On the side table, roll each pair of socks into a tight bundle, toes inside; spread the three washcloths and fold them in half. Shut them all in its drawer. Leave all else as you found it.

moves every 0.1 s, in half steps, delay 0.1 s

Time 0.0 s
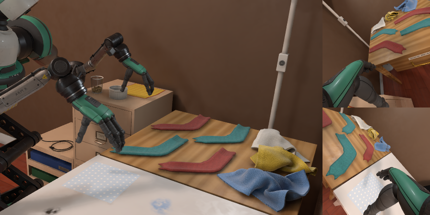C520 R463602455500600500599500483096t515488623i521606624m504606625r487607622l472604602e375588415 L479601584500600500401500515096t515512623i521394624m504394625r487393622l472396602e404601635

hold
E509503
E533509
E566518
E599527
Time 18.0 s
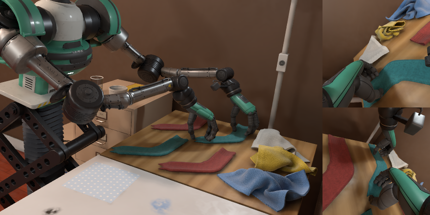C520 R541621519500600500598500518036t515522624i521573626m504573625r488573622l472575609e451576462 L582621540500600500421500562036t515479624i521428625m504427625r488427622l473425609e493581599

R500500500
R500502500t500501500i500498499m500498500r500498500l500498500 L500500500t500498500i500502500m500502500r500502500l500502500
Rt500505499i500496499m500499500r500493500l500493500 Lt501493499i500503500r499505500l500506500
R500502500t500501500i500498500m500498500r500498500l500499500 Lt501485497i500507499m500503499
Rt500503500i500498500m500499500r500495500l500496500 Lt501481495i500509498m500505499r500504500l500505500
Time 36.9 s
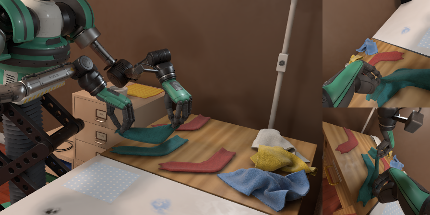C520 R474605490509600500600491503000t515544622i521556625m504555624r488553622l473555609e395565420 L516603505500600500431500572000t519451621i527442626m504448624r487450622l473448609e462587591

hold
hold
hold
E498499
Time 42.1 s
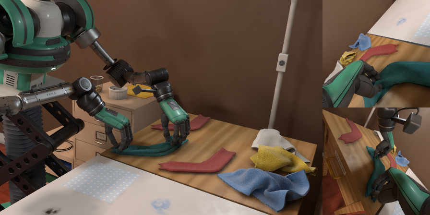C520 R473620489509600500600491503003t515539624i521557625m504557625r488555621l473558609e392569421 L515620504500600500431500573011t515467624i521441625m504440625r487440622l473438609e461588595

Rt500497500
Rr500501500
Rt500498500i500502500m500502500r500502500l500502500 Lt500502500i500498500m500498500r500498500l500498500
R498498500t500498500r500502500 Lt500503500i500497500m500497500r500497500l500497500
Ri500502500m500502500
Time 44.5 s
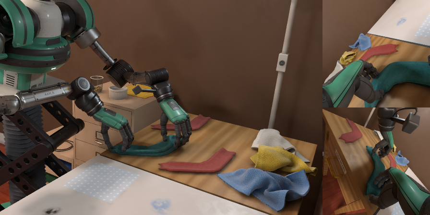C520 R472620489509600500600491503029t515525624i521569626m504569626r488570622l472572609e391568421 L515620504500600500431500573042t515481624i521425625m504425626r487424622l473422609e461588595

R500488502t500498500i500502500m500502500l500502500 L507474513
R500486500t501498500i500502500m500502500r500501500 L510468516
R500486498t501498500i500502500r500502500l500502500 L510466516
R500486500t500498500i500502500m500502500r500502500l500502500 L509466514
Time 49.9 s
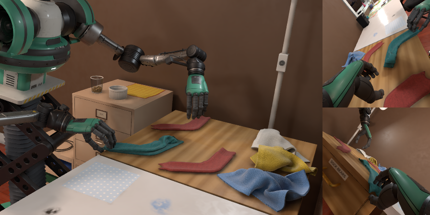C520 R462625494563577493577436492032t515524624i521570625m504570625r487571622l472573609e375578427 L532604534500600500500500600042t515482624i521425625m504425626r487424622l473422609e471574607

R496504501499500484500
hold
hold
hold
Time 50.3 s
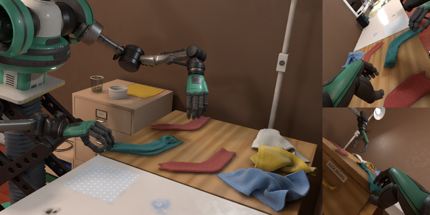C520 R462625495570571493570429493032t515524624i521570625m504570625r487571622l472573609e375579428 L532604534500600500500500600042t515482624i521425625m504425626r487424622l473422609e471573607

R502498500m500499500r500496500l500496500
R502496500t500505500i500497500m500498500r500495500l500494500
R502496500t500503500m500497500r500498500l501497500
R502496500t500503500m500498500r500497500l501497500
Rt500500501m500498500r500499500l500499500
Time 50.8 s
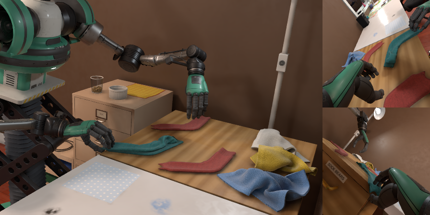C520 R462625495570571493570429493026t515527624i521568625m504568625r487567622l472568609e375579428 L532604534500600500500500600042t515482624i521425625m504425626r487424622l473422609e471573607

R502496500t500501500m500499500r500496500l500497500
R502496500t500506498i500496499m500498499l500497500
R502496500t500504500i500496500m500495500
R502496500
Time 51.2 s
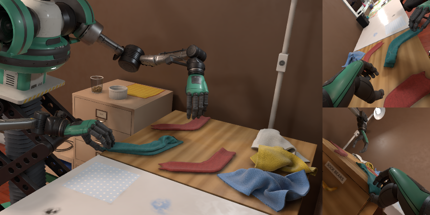C520 R462624495570571493570429493023t515529624i521567625m504566625r487563622l472566609e375579428 L532604534500600500500500600042t515482624i521425625m504425626r487424622l473422609e471573607

R502496502t500501501i500497500m500496500r500498500l500498500
R502496502t500503500i500496500m500497500
Rt500505499i500498500r500495500l500496500
R500496500t501511497i499495499m500497499l500496500
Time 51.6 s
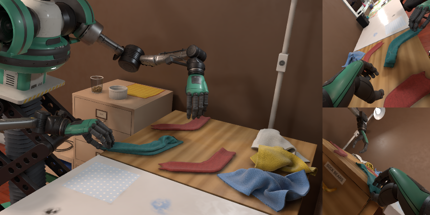C520 R463623495570571493570429493014t515532624i521561625m504561625r488561622l472563609e376579428 L532604534500600500500500600042t515482624i521425625m504425626r487424622l473422609e471573607

R500496500t501516495i499492498m500495498r500496500l500496500
Rr500497500l500497500
Rm500496499
Rt501508497i500494498r500498500l500498500
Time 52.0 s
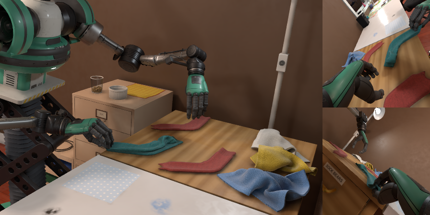C520 R463623495570571493570429493000t516543622i521558625m504556624r487555622l472557610e376578428 L532604534500600500500500600042t515482624i521425625m504425626r487424622l473422609e471573607

Rm500497499r500498500l500498500
Ri500493498
Rt501509497m500497499
Rr500499500l500499500
hold
Ri500492497m501496499r500499500l500499500
Rr500499500
hold
Rt500510496l500499500
hold
R502498500500500502500
R504496499500500512500
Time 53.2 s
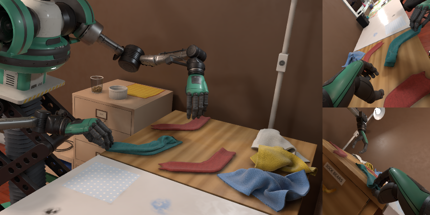C520 R463623495570571493571430493000t516543622i522557625m504555625r487553622l472554610e376578428 L532604534500600500500500600042t515482624i521425625m504425626r487424622l473422609e471573607

R508492498503502524500
R508488498504502530500
R508488498503502532500
R508488498502502530500
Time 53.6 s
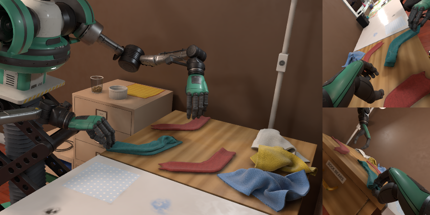C520 R464622494557582494582443490000t516543622i522557625m504555625r487553622l472554609e377577427 L532604534500600500500500600042t515482624i521425625m504425626r487424622l473422609e471573607

R508488500504500530500r500499500
R508490500504500530500
R508492498502500530500
R508494498504502528500
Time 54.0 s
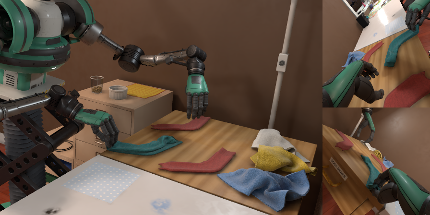C520 R465620494534594496593466489000t516543622i522557625m504555624r487552622l472554609e382576425 L532604534500600500500500600042t515482624i521425625m504425626r487424622l473422609e471573607

R508496498504502528500e535498499
R508496500504500528500
R508494500504500528500
R508494498504500528500
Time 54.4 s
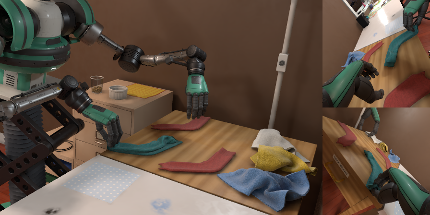C520 R466619494514599498598486487000t516543622i522557625m504555624r487552622l472554609e389576425 L532604534500600500500500600042t515482624i521425625m504425626r487424622l473422609e471574607

R508494498502502528500
R508496498502502528500
R510496500504500528500
R512498498504500530500
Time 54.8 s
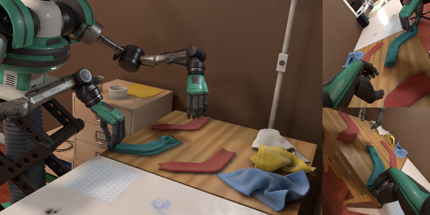C520 R467619494496600500599504486000t516543622i522557625m504555624r487552622l472554609e395577427 L532604534501600500500500600042t515482624i521425625m504425626r487424622l473422609e471574607

R512498498505500532500
R514498499505500532500
R514496499503500532500
R514498499503500534500
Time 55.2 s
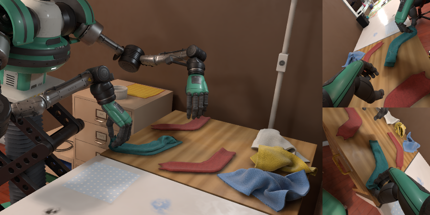C520 R469618494473596504595527487000t516543622i522557625m504555624r487552622l472554609e403578430 L532604534501600500500500600042t515482624i521425625m504425626r487424622l473422609e471574607

R514498497505500534500
R514498497505500532500
R514498497503500532500
R512500500503500532500e543494522
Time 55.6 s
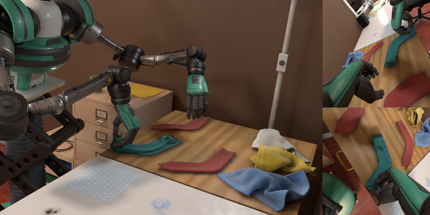C520 R471617493450586507585550488000t516543622i522557624m504555624r487552622l472554609e412579435 L532604534501600500500500600042t515482624i521425625m504425626r487424622l473422609e471574607

R512500500505500532500e544484515
R512500498505500532500e546478513
R512500498503500534500e546474515
R512500498503500532500e544474517
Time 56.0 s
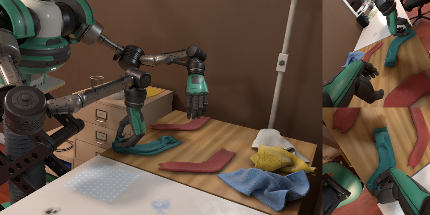C520 R473617493428569510568573490000t516543622i522557624m504555624r487552622l472554609e424575440 L532604534500600500500500600042t515482624i521425625m504425626r487424622l473422609e471574608

R512500498504500530500e538476517
R508500498504500518500e523486512
R504500499501500506500e509494504
hold
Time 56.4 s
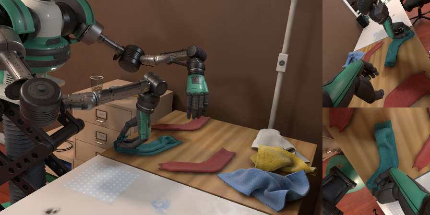C520 R474616493419557511557582492000t516543622i522557624m504555624r487552622l472554609e429571442 L532604534500600500500500600042t515482624i521425625m504425626r487424622l473422609e471574607

hold
R500500500500500498500
R502500500499500496500e500490492
R502500500499500494500e502486489
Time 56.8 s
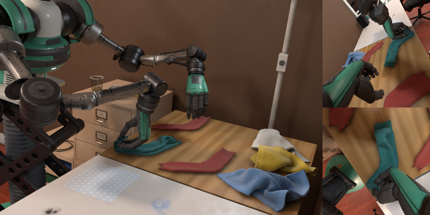C520 R474617493419558511557582492000t516543622i522557624m504555624r487552622l472554609e429571442 L532604534500600500500500600042t515482624i521425625m504425626r487424622l473422609e471574607

R502500500e500486492
R502502500499500496500t501510496i499493498e499492494
R504500499498500492500t501508497i499494498
R502500500498500482500t500507498
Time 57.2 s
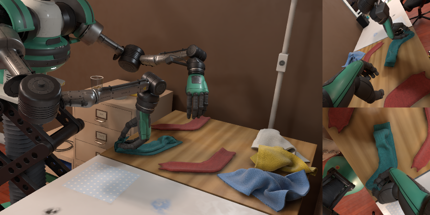C520 R475617493422562510561579491000t516542622i521557625m504555624r487552622l472554609e429569440 L532604534500600500500500600042t515482624i521425625m504425626r487424622l473422609e471574607

R500496500496500470500t500506498i499495498m500498499
R498496500497500464500t500503499i500496499m500499500r500502500l500501500
R496496501496500462500t500497501i500499500m500502501r500505500l500505500
R496498501496500462500t499493502i500501501m500504501r500507500l500506500
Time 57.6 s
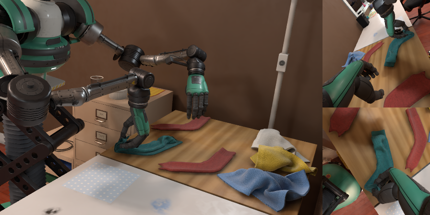C520 R476617493440579508579561489000t516541623i521557625m504555625r487554622l472556609e423568434 L532604534500600500500500600042t515482624i521425625m504425626r487424622l473422609e471574607

R498498500495500464500t499492502i500502501m500504501r500506500l500506500
R498498500495500464500i500502500m500503500
R498498500497500466500i500502500m500502500r500502500l501503500
R496500501498500472500t500498500i500502500m500502500r500502500
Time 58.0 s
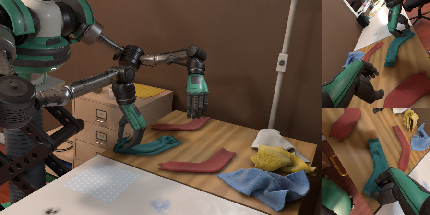C520 R477617493460592505591540487010t515534625i521559625m504559625r487560622l472561609e418568430 L532604534500600500500500600042t515482624i521425625m504425626r487424622l473422609e471574607

R498500500498500480500r500502500l500502500
R500500500497500486500t500498500i500502500m500502500r500503500l500502500
R502500502497500486500r500502500
R502500502499500484500t500497500i500503500m500503500r500503500l500503500
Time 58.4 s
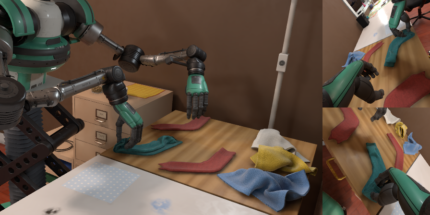C520 R477618493475597503596525487014t515532625i521561626m504562626r487563622l473564610e412568427 L532604534500600500500500600042t515482624i521425625m504425626r487424622l473422609e471574607

R500498500499500484500t500498500i500502500m500502500r500501500l500502500
R500500498499500486500t501497500i500503500m500503500r500503500l500503500
R502500500499500486500r500501500
R502500500497500484500t500496500i500503500m500503500r500503500l500503500
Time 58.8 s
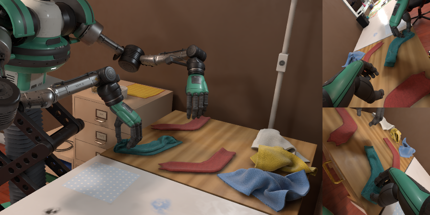C520 R478618493485599502598515487020t515529625i521564626m504564626r487565622l472567610e410568426 L532604534500600500500500600042t515482624i521425625m504425626r487424622l473422609e471574607

R500500500497500484500t500498500
R500500500499500486500t500497500i500503500m500503500r500504500l500503500
R502500500499500486500t500498500e492496493
R500500500i500502500m500502500
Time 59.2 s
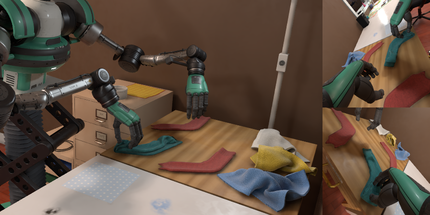C520 R479618492496600500599504486026t515526625i521567626m504568626r487568622l472570610e407569425 L532604534500600500500500600042t515482624i521425625m504425626r487424622l473422609e471574607

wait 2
Rl500501500
Ri500499500m500499500r500499500l500500499
R498498500498500492500i500499500
R496496501497500478500
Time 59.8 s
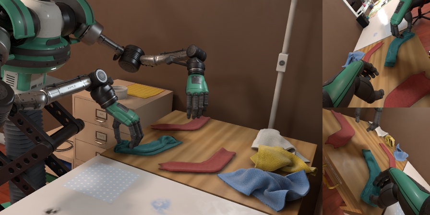C520 R479618492499600500599501486029t515525625i521569626m504569626r487569622l472571609e407568425 L532604534500600500500500600042t515482624i521425625m504425626r487424622l473422609e471574608

R492494502496500470500
R490494502495500468500t500501500i500499500m500499500r500499500l500500501
R492496502497500476500t500504499i500498499r500494500l500494501
R493498504499500486500t501509498i500495499m500497499r500493500l500493500
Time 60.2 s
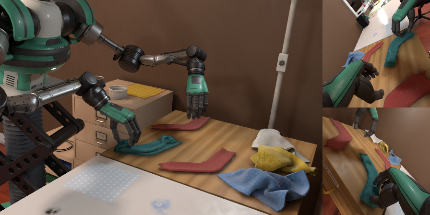C520 R478617492518598497597482487027t515525625i521568626m504568626r487568622l472571609e401569424 L532604534500600500500500600042t515482624i521425625m504425626r487424622l473422609e471574608

R494500501500500492500t500501500i500499500m500499500r500496500l500496500
R494502501501500494500t500504499i500498500m500498499r500498500l500498500
R492502502499500494500t500499501m500498500
R492500502499500494500i500501500m500499500r500498500l500498500
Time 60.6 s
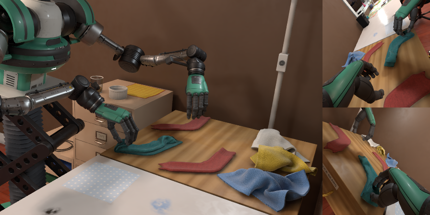C520 R477617493526597497596474487020t515530624i521565625m504566625r487562622l472565609e399570423 L532604534500600500500500600042t515482624i521425625m504425626r487424622l473422609e471574607

R498500498501500504500t500505499i500497500m500499500l500498500
R504502497502500518500t500501500i500499500m500498500r500501500l501500500
R506502499504500528500t500503500i500499500m500499500r500499500l500499500
R506502501505500534500t501507498i500497499m500498499l500499500
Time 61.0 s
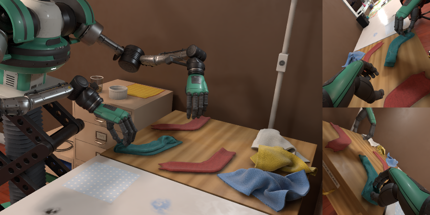C520 R477617493519598497597480487015t515533624i521563625m504563625r487561622l473563609e400570423 L532604534500600500500500600042t515482624i521425625m504425626r487424622l473422609e471574607

R506500499503500534500t501515496i500494498m500496499r500497500l500498500
R506502499503500532500t501514495i499493498m500496499l500498500e534490507
R506504499505500532500
R506502499505500532500t500504499m500498500r500498500l500498500
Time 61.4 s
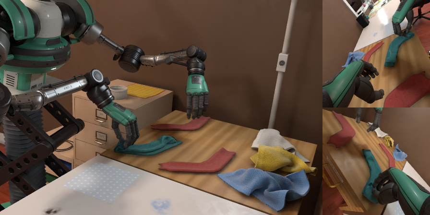C520 R477618493498600500599502486000t516545621i521558623m504560624r487559622l472561609e406569425 L532604534500600500500500600042t515482624i521425625m504425626r487424622l473422609e471574608

R504500499504500530500t500501500i500498500m500499500r500499500l500499500
R502496502503500526500t500494502i501500500m500501500r500502500l500502500
R502496500503500524500t499485504i501506502m500505501r500507500l500507500
R502496500503500524500i500505502m500503502r500505500l500505500
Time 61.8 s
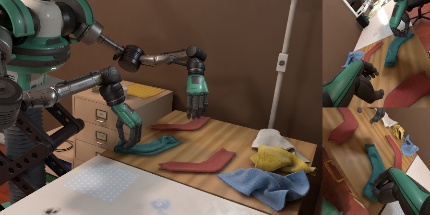C520 R477618493474596504596526487001t516543621i521558624m504560624r487559622l472561609e413568427 L532604534500600500500500600042t515482624i521425625m504425626r487424622l473422609e471574607

R502496500503500522500t499487502i500508501m500506501r500507500l500507500
R500496500503500522500t500495501i500502500m500502500r500502500l500502500
R498498500500500512500t500494500i500504500m500505500r500504500l500504500
R494498499499500496500t500498500i500501500m500501500r500501500l500501500
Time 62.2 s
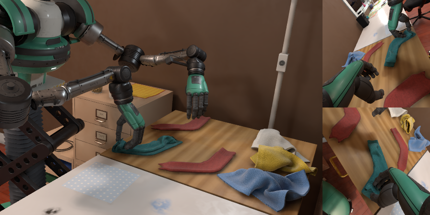C520 R476617493459591506590542488021t515529624i521565625m504565625r487566622l472568609e417568430 L532604534500600500500500600042t515482624i521425625m504425626r487424622l473422609e471574607

R490500500497500484500t500495500i500505500m500505500r500505500l500505500
R490500500496500482500t500499500i500502500m500501500r500502500l500501500
R490500502498500482500t500495500i500505500m500505500r500505500l500505500
R490502502498500482500t500499500i500501500m500502500r500501500l500501500
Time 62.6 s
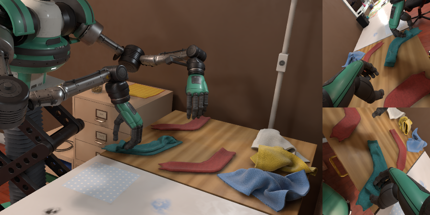C520 R475617493468595504594532487029t515525624i521569625m504569625r487569622l472571609e413568427 L532604534500600500500500600042t515482624i521425625m504425626r487424622l473422609e471574607

R490502502498500482500t500494500i500505500m500505500r500505500l501505500
R492500502498500482500i500505500m500505500r500505500l501505500
R492502502498500480500m500504500
R492504502497500478500l500502500
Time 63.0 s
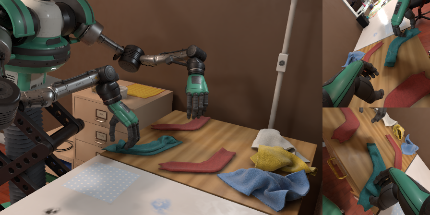C520 R474618493479598503597521487038t514520624i521574625m504574625r487574622l473576609e409568426 L532604534500600500500500600042t515482624i521425625m504425626r487424622l473422609e471574607

R492506502497500476500t501499500e478498490
R494506501497500474500
R496506501497500474500t500499500
R494506501497500476500t500499500
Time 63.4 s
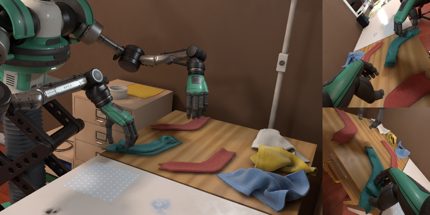C520 R473619493497600500599503486042t515519624i521576625m504576625r487576622l473578609e404568424 L532604534500600500500500600042t515482624i521425625m504425626r487424622l473422609e471574607

R494506501497500474500
R494506501497500474500
R494504501498500482500
R498502500
